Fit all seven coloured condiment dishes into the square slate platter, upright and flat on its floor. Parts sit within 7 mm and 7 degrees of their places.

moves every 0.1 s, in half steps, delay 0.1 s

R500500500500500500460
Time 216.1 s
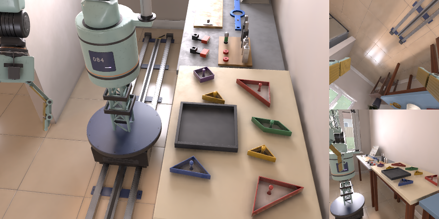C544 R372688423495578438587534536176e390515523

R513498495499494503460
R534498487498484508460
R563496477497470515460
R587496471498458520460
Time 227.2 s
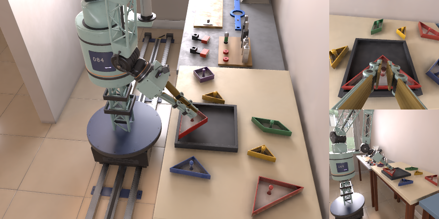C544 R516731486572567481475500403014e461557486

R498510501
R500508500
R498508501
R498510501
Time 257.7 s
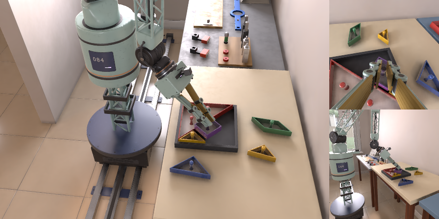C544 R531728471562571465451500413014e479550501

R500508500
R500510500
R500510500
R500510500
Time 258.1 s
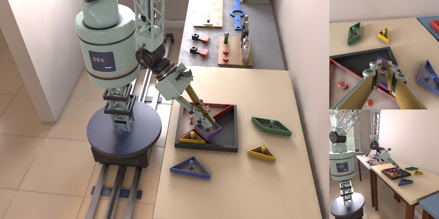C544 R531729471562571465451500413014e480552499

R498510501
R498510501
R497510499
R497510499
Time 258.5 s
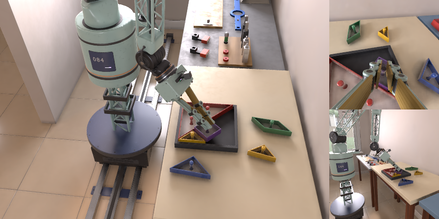C544 R531732471562571465451500413014e481554498

R496508500
R496508500
R496510500
R497510499
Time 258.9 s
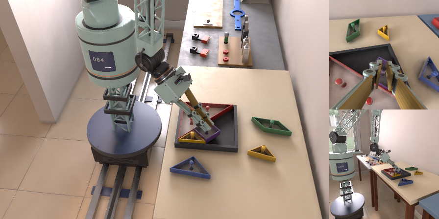C544 R530734471562571465451500413014e481556496

R497508499
R498506501
hold
hold
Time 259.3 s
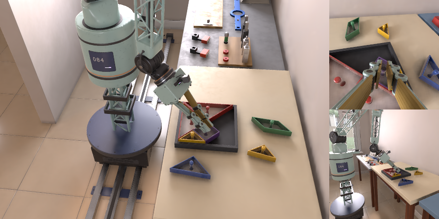C544 R530736471562571465451500413014e481558495

hold
R500500500500500500522
hold
hold
hold
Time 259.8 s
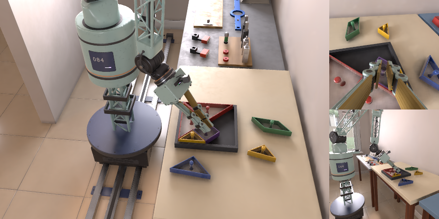C544 R530736471562571465451500413021e481558495

hold
hold
R499492498
R498476497500498500500
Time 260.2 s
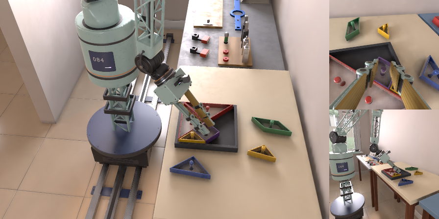C544 R530736471562571465451500413036e481558495

R495464487500492500500
R485462470499484498500
R475468449501474497500
R467482436501468497500
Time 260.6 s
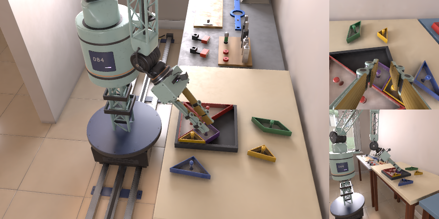C544 R528729467565570470458499409036e474552496

R464492430500466496500
R465498432500466496500
R465500435500468496500
R466500434501468497500
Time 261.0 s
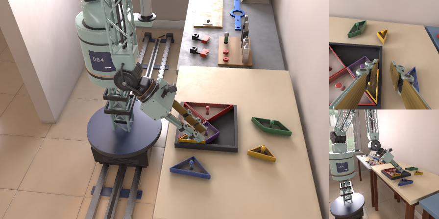C544 R521727453571569486481500402036e455552488

R466502434501468497500
R466504434498468497500
R467512438498470497500
R472518447500474496500
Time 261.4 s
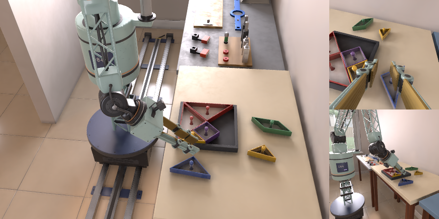C544 R513727439574567504506500400036e443560479

R479522459499480498500
R486520471499486498500
R493510483
R496506493497498499500
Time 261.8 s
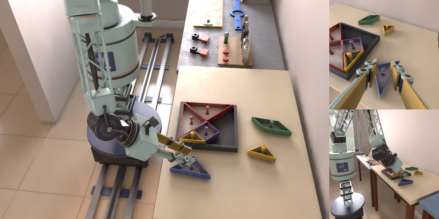C544 R509731430573566516520501402036e438570471

hold
hold
R501498502500502500500
R503504501
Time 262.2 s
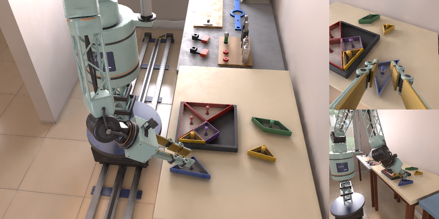C544 R508732430573566516521500402036e438571471

R510514501
R516524504
R519528505
R515526503
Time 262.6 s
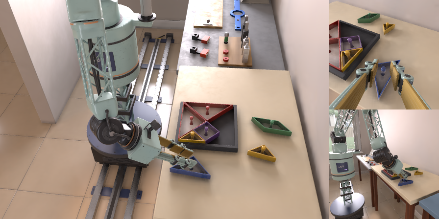C544 R511735431573566516521500402036e439573470

R510520501
R505510501
hold
hold
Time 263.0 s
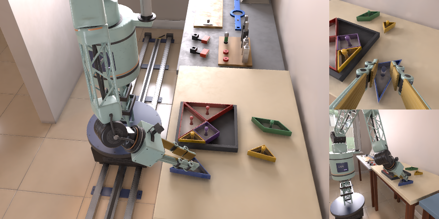C544 R513739431573566516521500402036e441577469

hold
R500500500500500500464
hold
hold
hold
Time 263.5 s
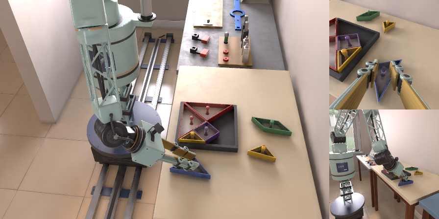C544 R513739431573566515520500402026e441577469

hold
hold
R500494500
R500478500
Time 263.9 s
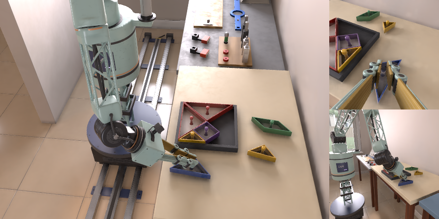C544 R513739431573566515520500402014e441577469

R502458499500502500500
R504438502500508500500
R508432509500514500500
R514436517500524500500
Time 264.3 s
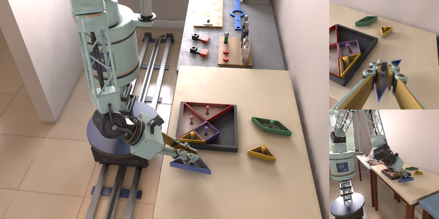C544 R513731431574566513517500402014e441570472

R521454520500534500500
R524476521502538499500
R521492520502538499500
R522500522502536499500
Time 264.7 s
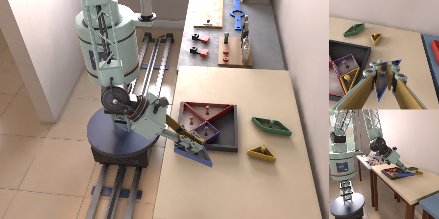C544 R518721436575566492490500400014e444555482

R522500522501536502500
R522500522501538502500
R521500520501538502500
R521500520500538500500
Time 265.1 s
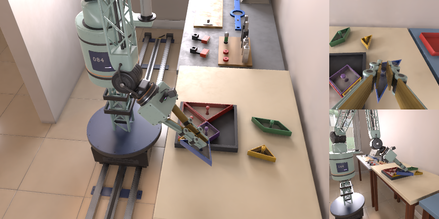C544 R522721440570566472463500407014e453551488

R524498521500538500500
R525500520500538500500
R525500520501540502500
R524500518501540502500
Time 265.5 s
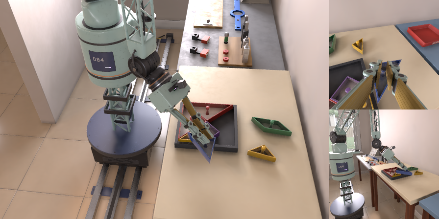C544 R527721445560566454439501421014e468548496

R525500520499540503500
R525500520498540501500
R525498520498540501500
R524498518498540501500
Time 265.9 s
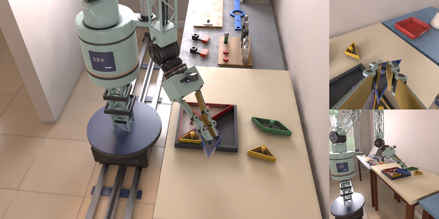C544 R532721449544566440419501441014e486547507

R527498519498540501500
R529498518498542501500
R529498518498542501500
R528498521498540501500
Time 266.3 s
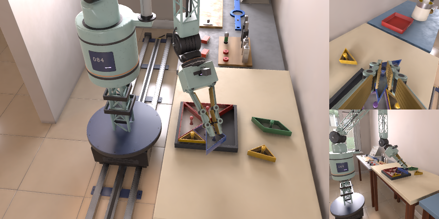C544 R536721453525566430406501467014e503548521

R529498518498540501500
R529498518500540500500
R530500520500540500500
R529500518498540501500
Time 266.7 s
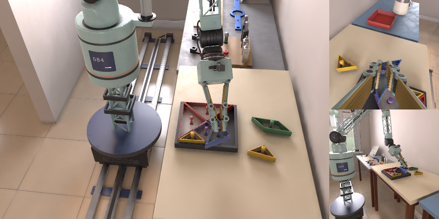C544 R541721457503567426400500495014e516549534

R529500518497540499500
R530498515499538498500
R528500516499536498500
R525506516500534500500
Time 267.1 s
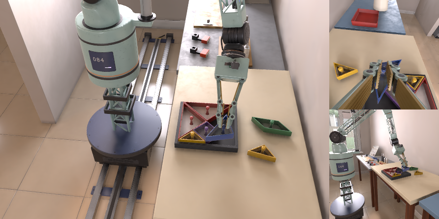C544 R547721461482567428403500524014e526553543

R520514511497530499500
R515524510499522498500
R508528507499512498500
R504522502499504498500
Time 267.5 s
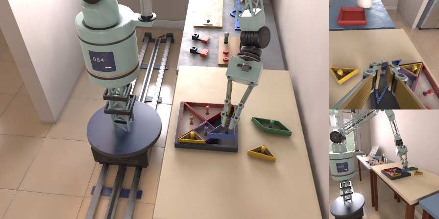C544 R551725464467566433410500543014e533561545

R501514502499500498500
R500506500
hold
hold
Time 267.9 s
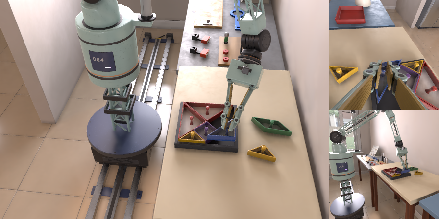C544 R551728464467566433410500544014e536564545

R500498500500502500500
hold
hold
hold
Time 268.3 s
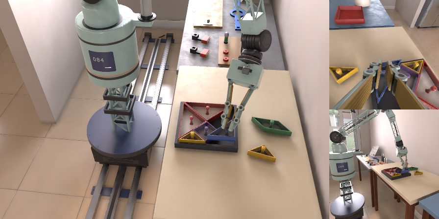C544 R551727464467566433411500545014e535564545

R500502500
R500504500
R500508500
R500508500
R500510500
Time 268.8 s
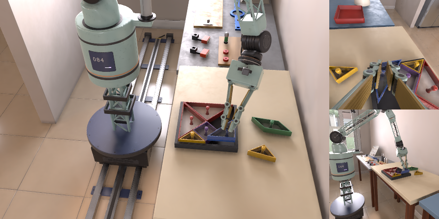C544 R551729464467566433411500545014e536565544

R500510500
R500510500
R500508500
R500508500
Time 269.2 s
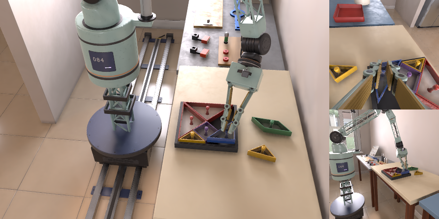C544 R551731464466566433411500545014e537567544

R502510499
R502510499
R502508499
R500508500
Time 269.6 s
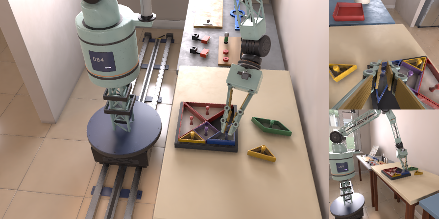C544 R551733464466566433411500545014e538569543

R500510500
R500510500
R502508499
R500506500
